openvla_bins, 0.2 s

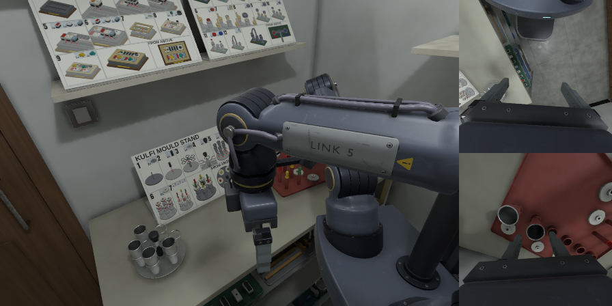R 426 -105 1268, 4 84 54, -47 49 -73, 57. L 47 146 433, 9 85 51, 11 50 -86, 110. Base. Camera 727, -9 -85 -51

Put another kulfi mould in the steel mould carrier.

129 140 135 128 125 126 132 128 128 128 128 128 128 255 128 128 128
